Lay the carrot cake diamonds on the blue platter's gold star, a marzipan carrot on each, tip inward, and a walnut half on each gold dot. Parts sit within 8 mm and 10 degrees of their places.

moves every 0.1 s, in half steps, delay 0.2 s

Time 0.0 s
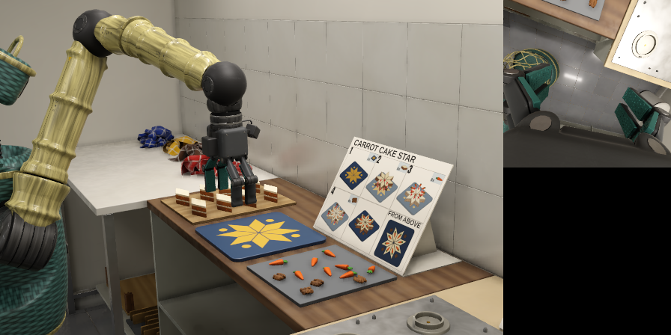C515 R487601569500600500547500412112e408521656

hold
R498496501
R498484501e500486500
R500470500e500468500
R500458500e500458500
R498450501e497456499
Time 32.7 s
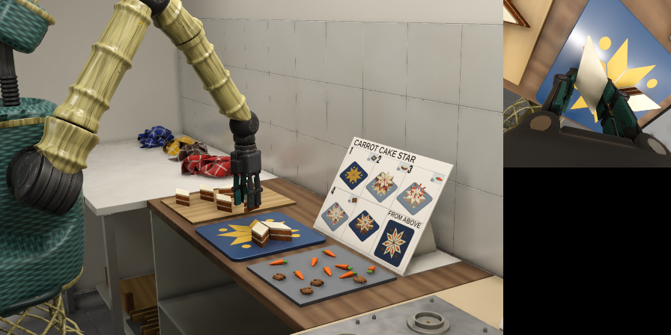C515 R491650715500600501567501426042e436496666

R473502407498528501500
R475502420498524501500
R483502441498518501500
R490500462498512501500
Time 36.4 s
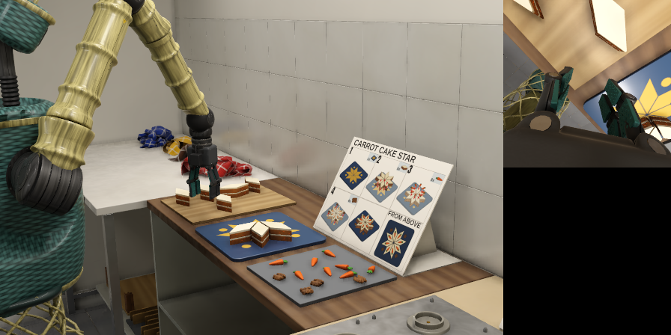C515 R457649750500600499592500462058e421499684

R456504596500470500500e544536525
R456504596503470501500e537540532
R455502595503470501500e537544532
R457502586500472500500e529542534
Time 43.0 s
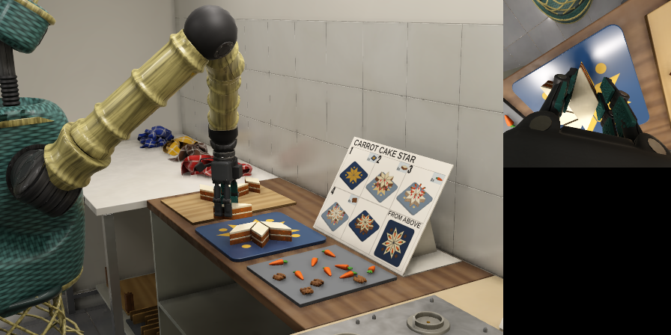C515 R478650706500600500532500595042e479520609

R504534500
R507544501
R506546499
R505536497e515518514
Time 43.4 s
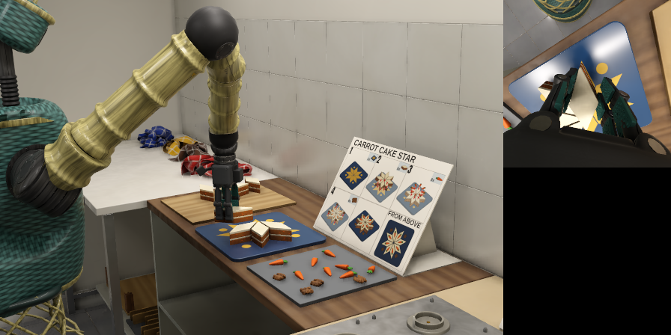C515 R479655705500600500532500595042e481522613

R503522498500500500510e510514506
R502510499e504508502
hold
R498498501
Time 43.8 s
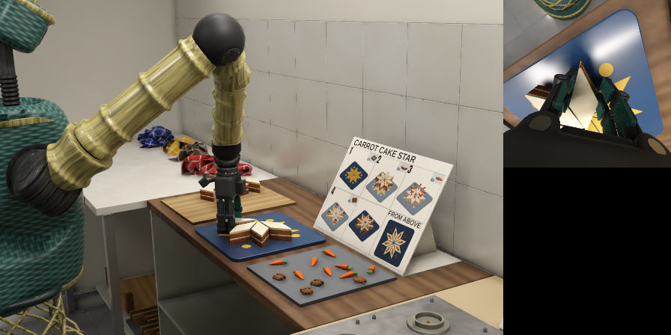C515 R480663705500600500532500595049e483525615

R498500501
hold
hold
hold
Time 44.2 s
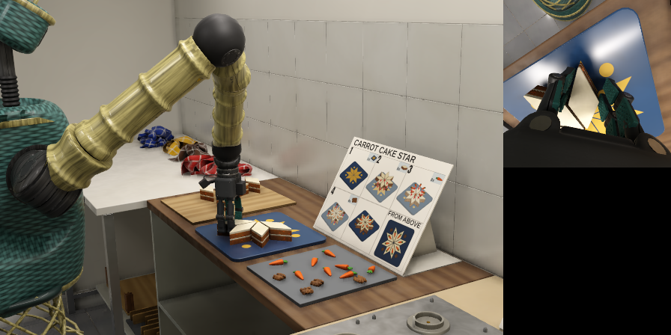C515 R480663705500600500532500595052e483525615

R497472502
R495446507500502500500
R490438527500512500500
R486446552500524500506e479472532
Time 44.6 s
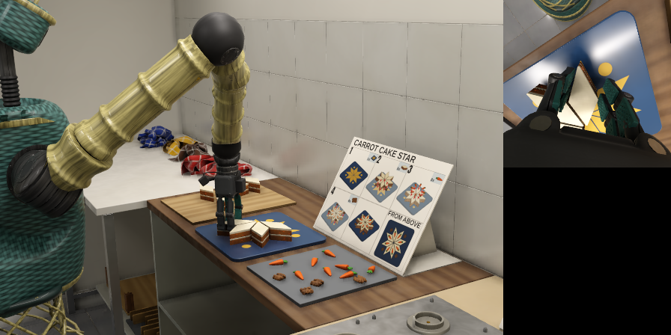C515 R480657706500600500532500595052e481523613

R482466582500530500500e484478569
R482482598500532500500e485484596
R479494604500534500500e482490607
R479498604500534500500
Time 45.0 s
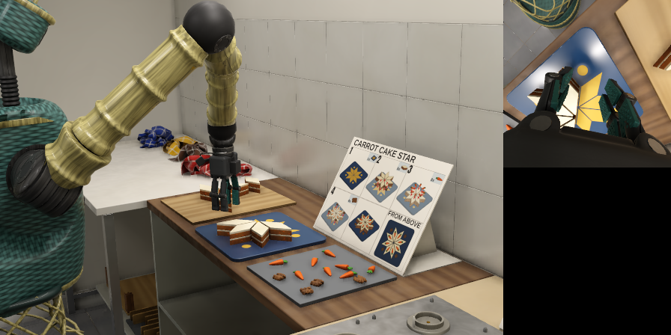C515 R476649721500600500551500586058e477517626

R478500602500534500500
R477502605502534499500
R476504603502534499500e475506597
R476504603502534499500
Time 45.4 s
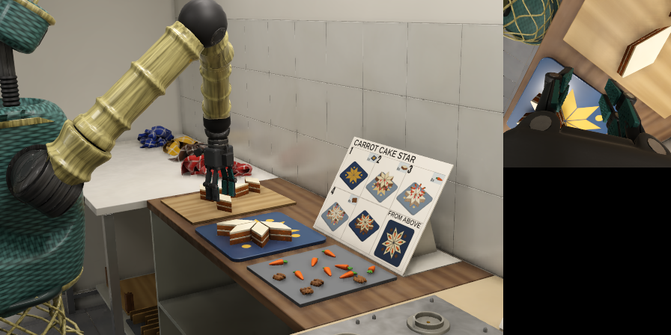C515 R471649744500600499572501570058e471516650

R478504602503532501500
R476504603503532501500
R477502601502534499500
R477504601502534499500e463522585
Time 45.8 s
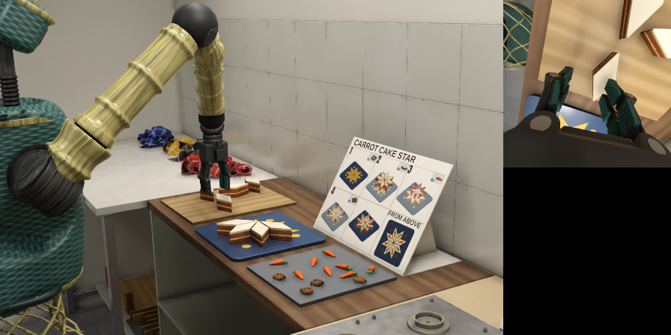C515 R465650767500600500587501549058e464519671

R477504601502534499500e464528583
R477504601502532499500e461528582
R477504593502530499500
R479504581502526499500
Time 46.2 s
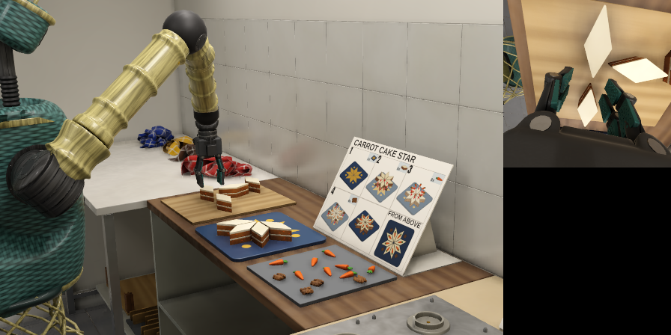C515 R460651789500600499597500526058e455525690

R488502560502520499500
R492502539502514499500
R496500518
hold
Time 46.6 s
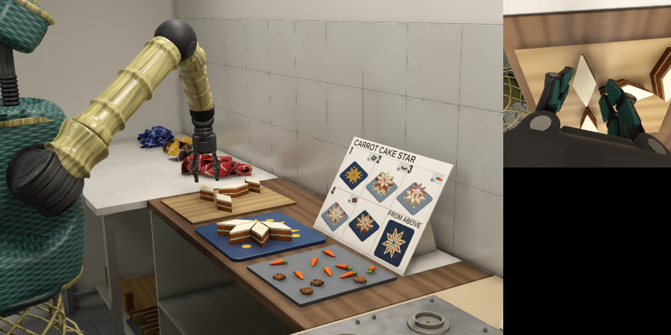C515 R456651803500600500600500510058e449530701

hold
hold
R498518501501500502497
R497538499
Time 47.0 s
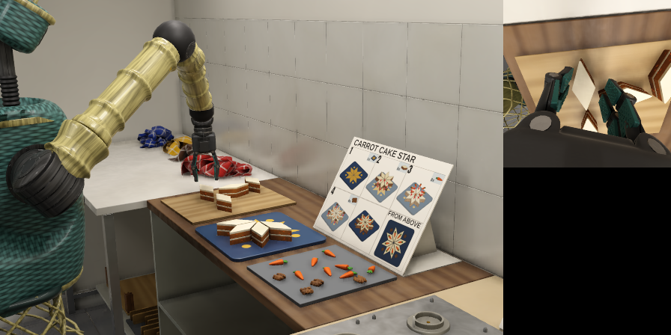C515 R456651804501600500600499509058e449530701

R499550498
R500548500
R498538501
R500524500
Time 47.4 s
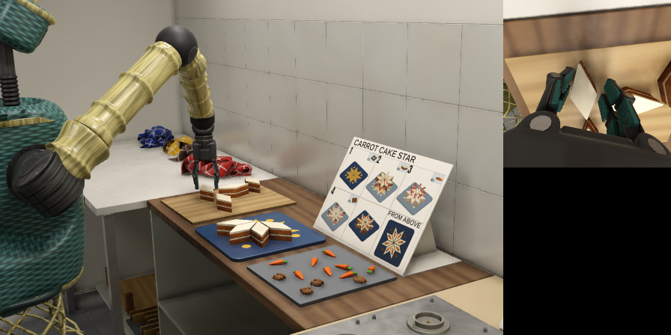C515 R456661804500600500600500509055e450534704

R499512498
hold
hold
R500498500500500500487
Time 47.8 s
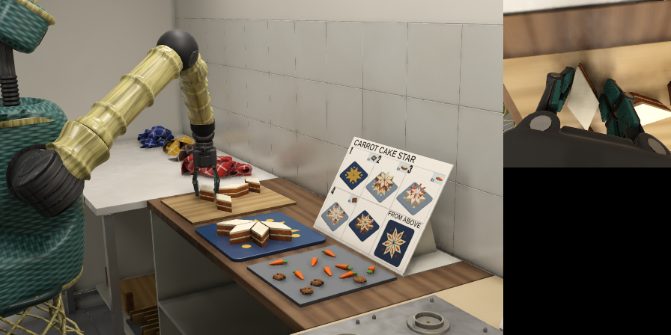C515 R456664803500600500600500509055e450536705

hold
hold
hold
hold
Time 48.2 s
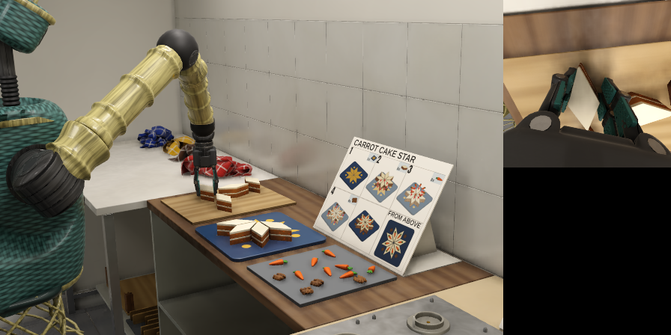C515 R456664803500600500600500509044e450536705

hold
hold
hold
hold
hold
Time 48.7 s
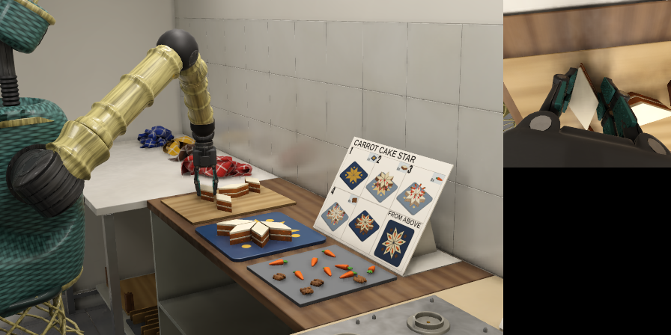C515 R456664803500600500600500509042e450536705

R500500500500500500497
R500500500500500500496
R500500500500500500509
hold
hold
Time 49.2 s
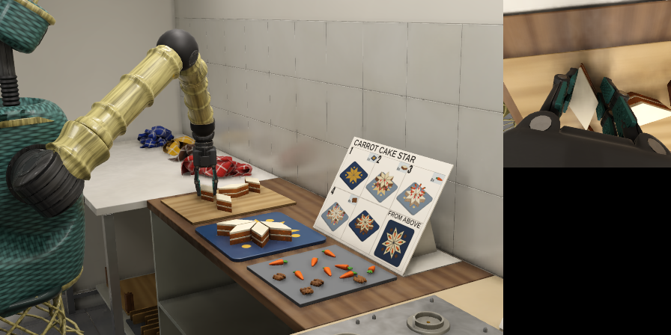C515 R456664803500600500600500509041e450536705

hold
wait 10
R498488501
R498476501
R500462500e499484487
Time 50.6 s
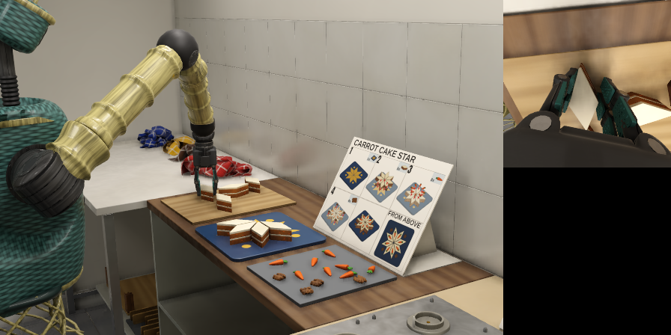C515 R456663804500600500600500509042e450535705

R501452495e502480483
R509444476500496500500e505466465
R515444454500492500500e514458448
R524460429500488500500e524458433
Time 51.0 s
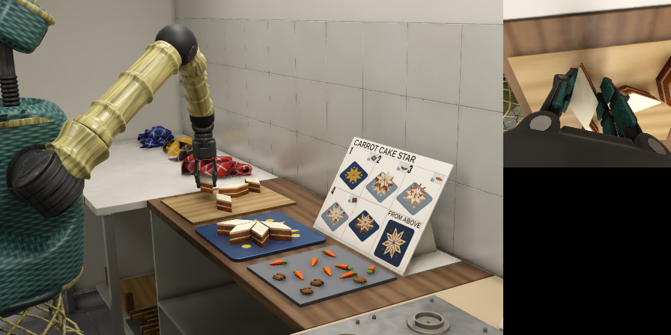C515 R457654802500600500599500510042e450530700

R533480408498488501500e532460427
R536496401498488501500e533466424
R533502401498488501500e533472424
R531502402500488500500e533476424
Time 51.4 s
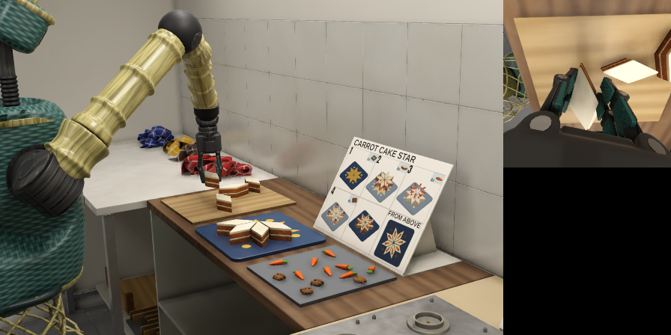C515 R463648783500600500598500519042e456521685

R534502402499488498500e532478422
R536502401497488499500e528482424
R534502402498488501500
R534504402498488501500
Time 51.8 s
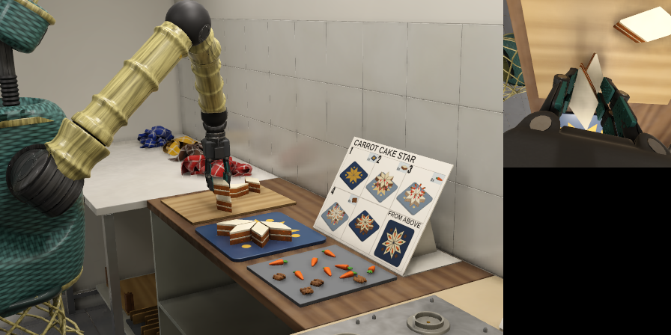C515 R471649762500600501596500528042e463516667

R533504401498488501500
R534502402498488501500
R532502403499488498500e521494415
R530502411499488498500
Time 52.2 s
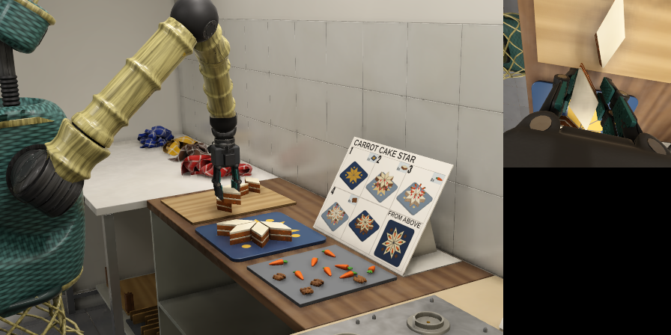C515 R479650740499600501593500537042e468513649

R525502423498490501500
R520502442498492501500
R512500465
R504498484
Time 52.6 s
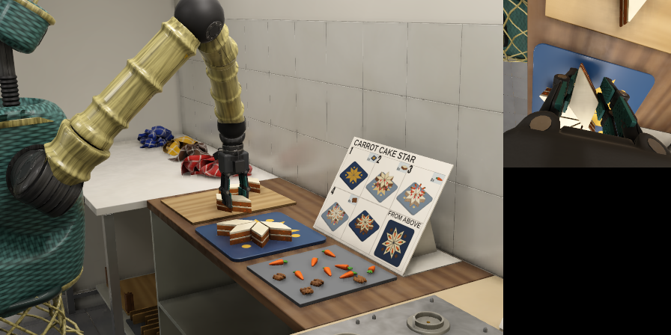C515 R485650723499600501590500544042e472513633

hold
R501500502
hold
hold
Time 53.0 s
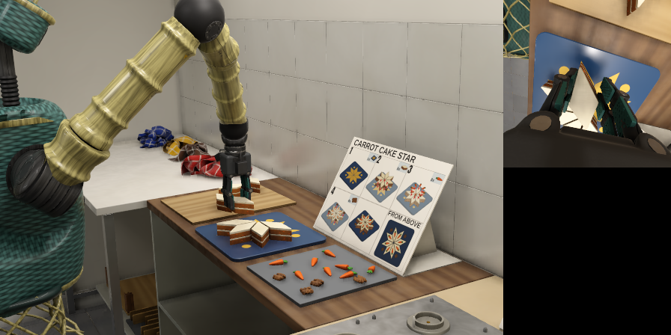C515 R486650721500600500590500544042e472513632

hold
R498498501
R498498501
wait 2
R499516498
R500536496
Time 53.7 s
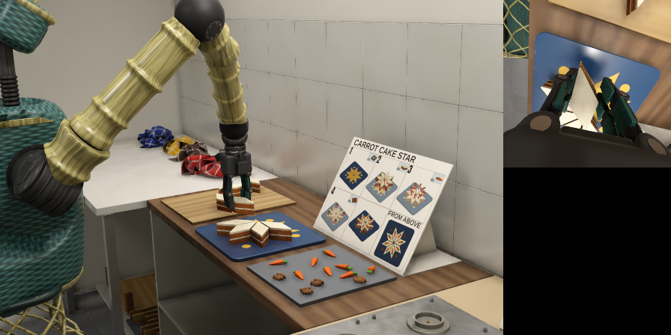C515 R485650721500600500590500544042e472513632

R501546495
R503546494499498498500
R501536495
R501522497500500500510
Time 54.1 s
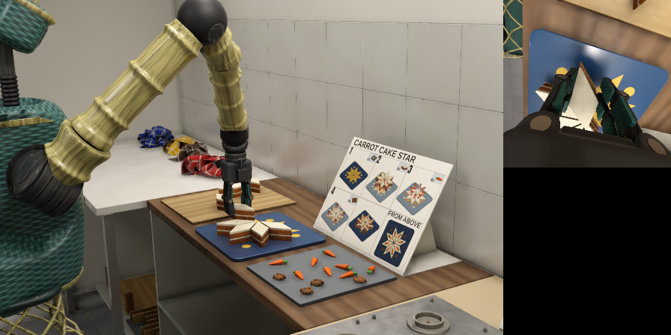C515 R486658720500600500590500545042e474516636

R501510497e508508498
hold
hold
hold
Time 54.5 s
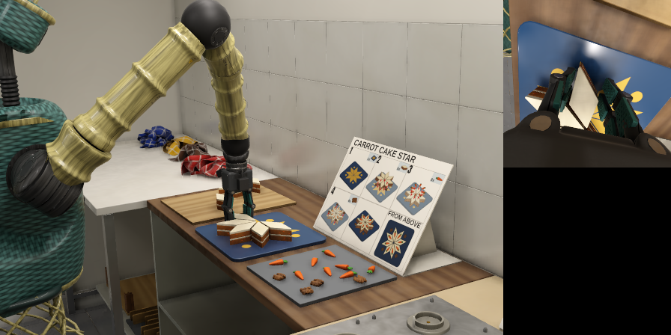C515 R486663720500600500589500545052e475517637

hold
hold
R499474503
R496448509
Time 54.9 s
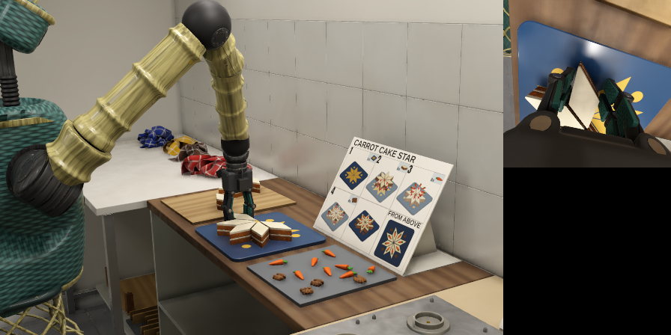C515 R486663720500600500589500545052e475517637

R491436528500508500500
R485442550500514500506
R482462577500518500500e480490550
R476484596500518500500e483502576
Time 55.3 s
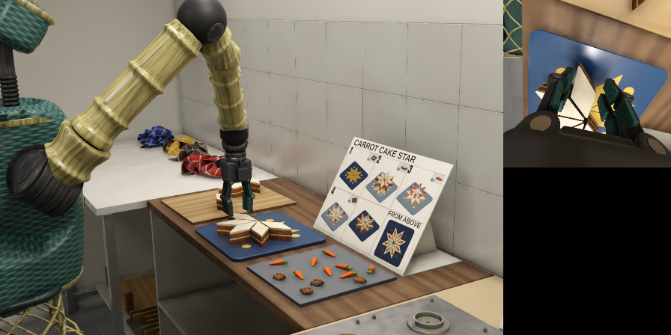C515 R485652724500600500591500541053e471512637

R476498603500520500500e482508591
R475504602500520500500e479512592
R473506603502520499500e479516592
R474508600502518499500
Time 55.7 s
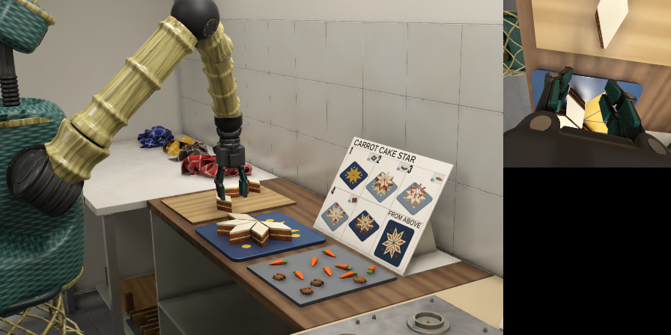C515 R480649744500600499596500528058e466514656

R475506593502516499500
R478506579502516499500
R484504560500512500500
R490502540501508502500
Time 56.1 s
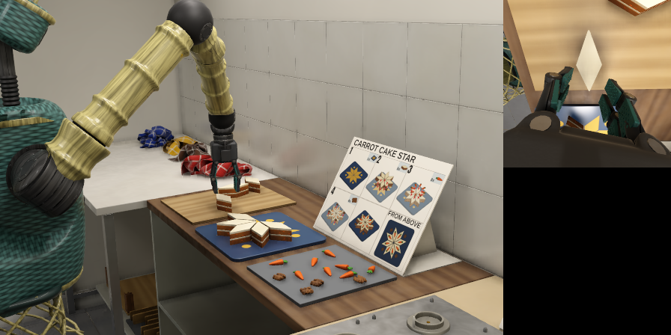C515 R474650765500600500599500514058e461518673

R496500518503504501500
R499500503
hold
hold
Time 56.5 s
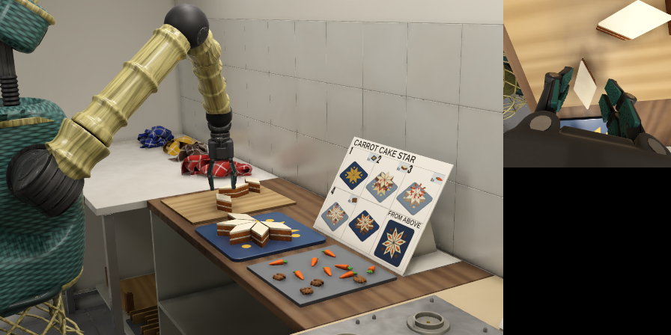C515 R472651772500600500600500509058e460519678

hold
R500500500
hold
R500500500
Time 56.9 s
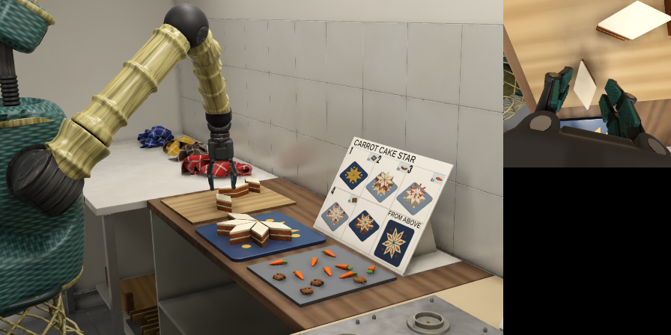C515 R472651772500600500600500509058e460519678

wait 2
R500520500500500500497
R500540500
R501552502
R501550502
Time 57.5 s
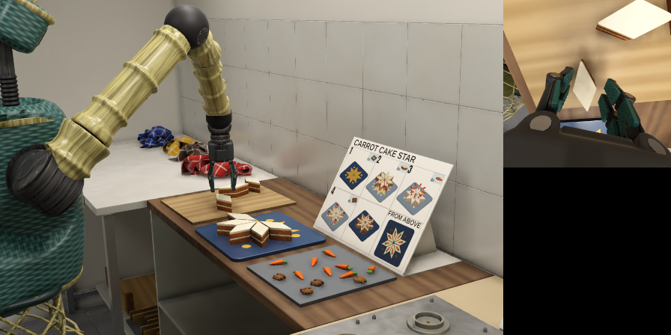C515 R472655772500600500600500509055e460521680

R499540498
R499526498e507514508
R500510500e505508501
Re503502501
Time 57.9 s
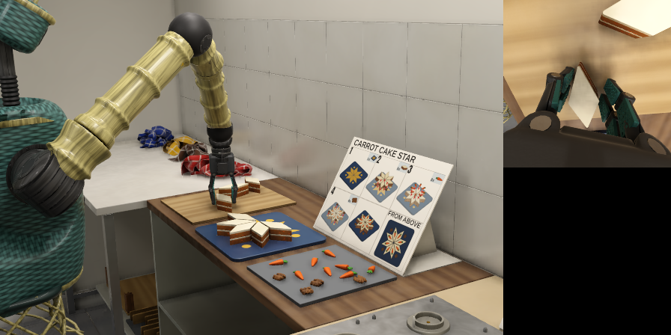C515 R472664772500600500600500509055e462526683

hold
R498500501500500500487
hold
hold
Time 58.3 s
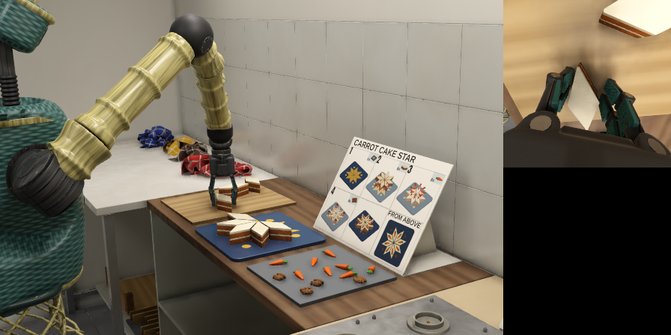C515 R472664772500600500600500509054e462526683

hold
hold
R500500500500500500497
hold
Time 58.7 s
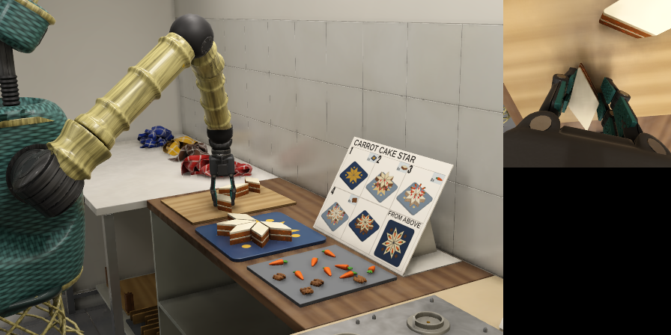C515 R472664773500600500600500509043e462526683

hold
hold
hold
hold
hold
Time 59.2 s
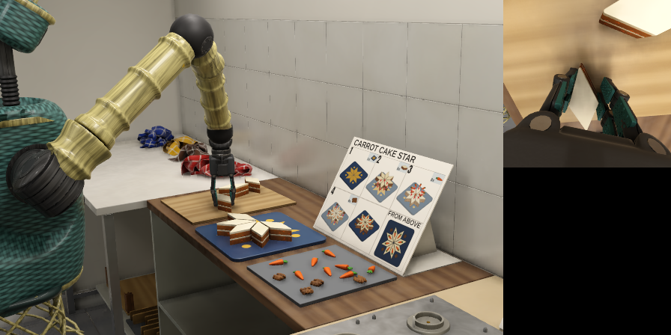C515 R472664773500600500600500509042e462526683

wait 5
R500488500
R500476500
R499462498
R500452496
R513444479500508500500
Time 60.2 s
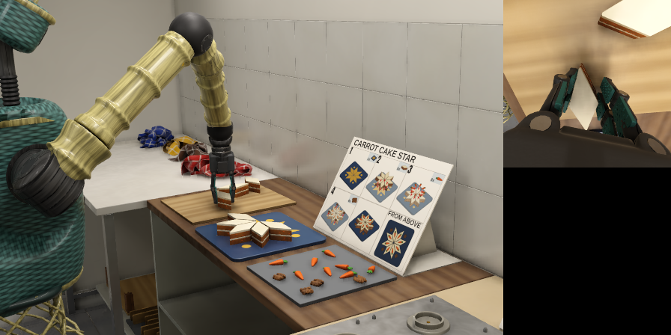C515 R472660772500600500600500509042e461523681

R528446456500516500500
R543462434500520500500e507468439
R551482420500522500500e514478435
R556498413498522501500e516482436
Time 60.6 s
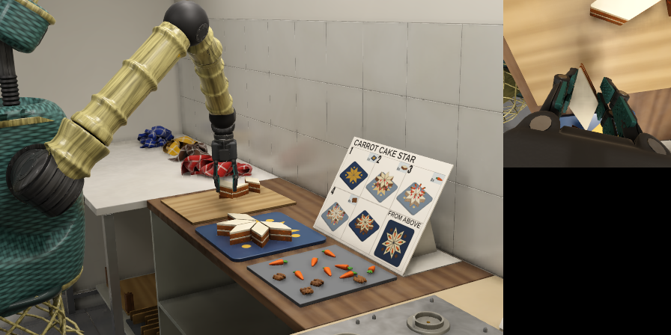C515 R478649764500600500600500499042e461516671

R555502411498520501500e515484441
R555504411500522500500e513486442
R554506412499522498500e511490443
R550504418497520499500e512492447
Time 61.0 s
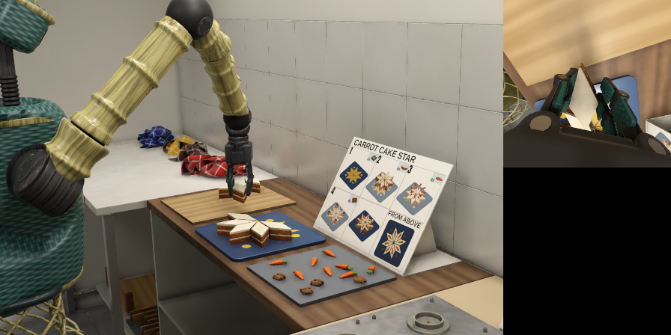C515 R490649745500600501599501483042e464512657

R546504430498516501500
R533502449500512500500
R520502466499508498500
R509500483
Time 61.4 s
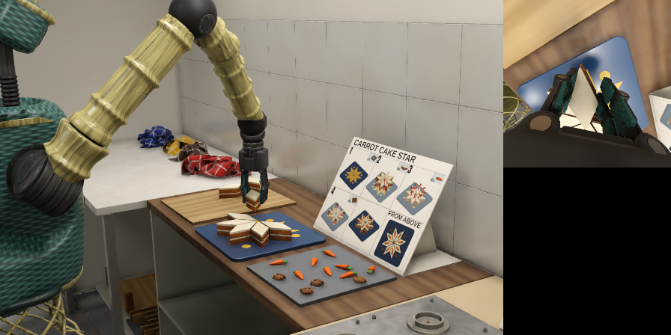C515 R500650729499600501596501471042e467511646

hold
hold
R500516500
R498534497500502500500
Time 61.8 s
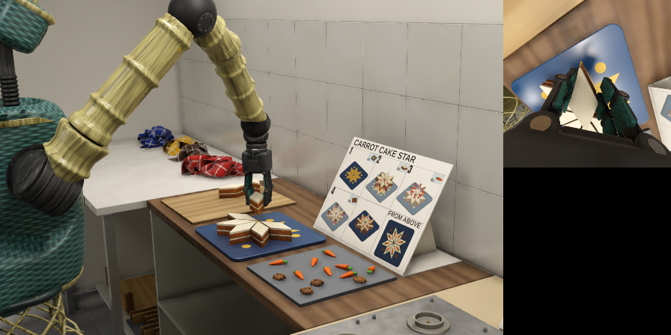C515 R502651727500600500595500469042e467511646

R497546495
R497546495
R497538495
R498522497500500500510
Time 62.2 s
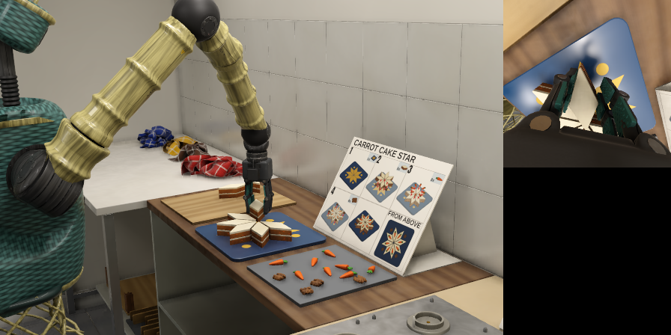C515 R501660726500600500595500468042e469514650

R496510498
hold
hold
hold
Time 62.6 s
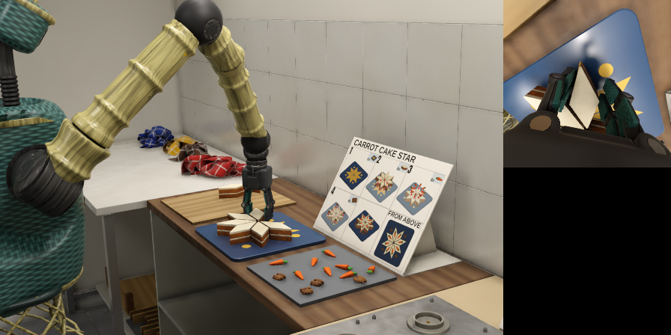C515 R501663726500600500595500468052e470515651

hold
R501472502
R502448508500498500500
R499438531500496500500
R497446555500492500507e494496506
R497464580500488500500
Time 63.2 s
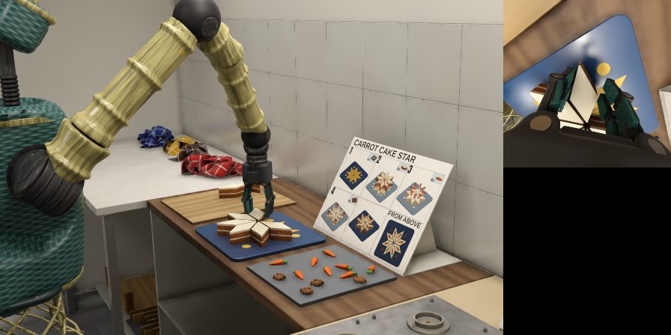C515 R501655727500600500595500469052e467512649

R496482594500488500500
R494492602500488500500
R493496605500488500500
R495502604500488500500
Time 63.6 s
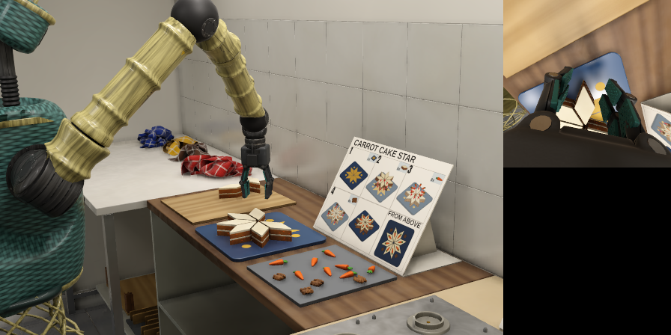C515 R500648745500600500597500477059e467516659

R495504604500488500500e505544569
R495504604502488499500
R497504603502488499500
R497504603502488499500
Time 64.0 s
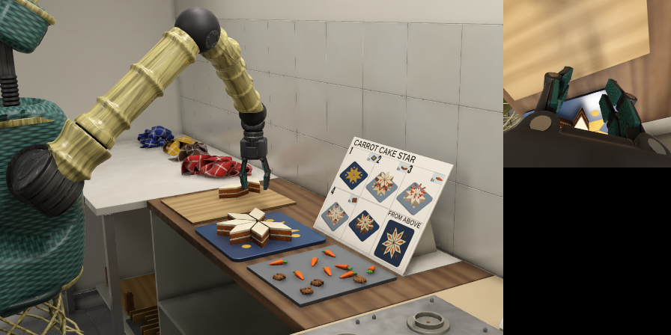C515 R499649768499600499599500486059e468525675

R496504601502488499500
R496504601502490499500
R497504603502490499500
R495504604502488499500e488570571
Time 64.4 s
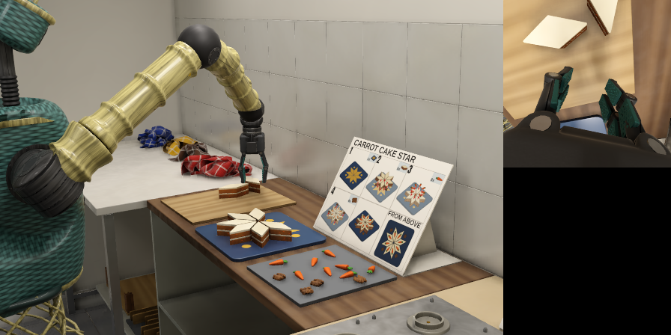C515 R498650790500600499600500495059e466537691

R496504601502488499500e485574571
R499504591501490497500e479570567
R497504580501490497500
R498504561502492499500
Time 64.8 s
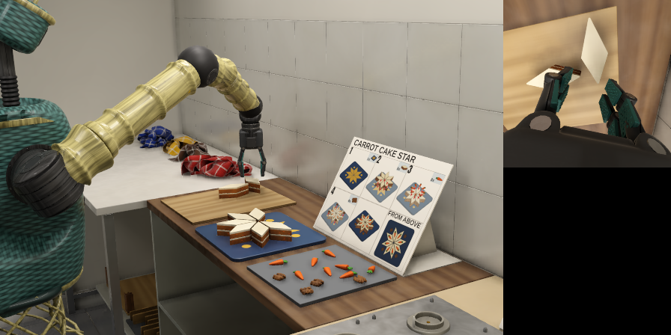C515 R496650813499600499600501504059e462553707

R499502539502496499500
R501500518
hold
hold
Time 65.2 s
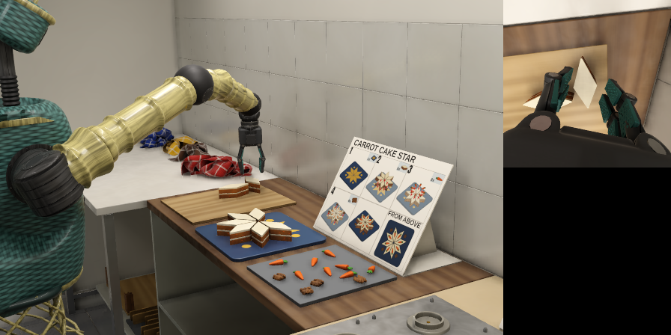C515 R496651824500600499600500508059e458562715

hold
R500518500500498500496
R498538501
R498552501
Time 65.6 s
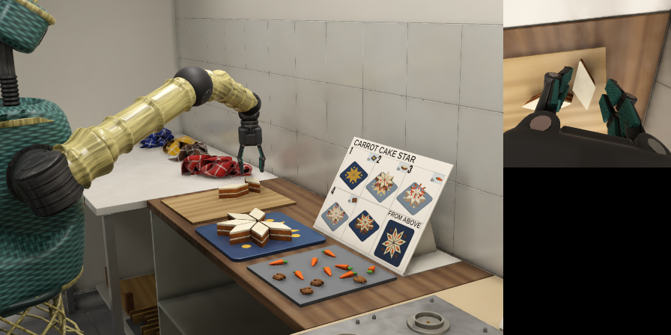C515 R496651825500600500600500508058e458563715

R500550500
R499538498
R499524498
hold
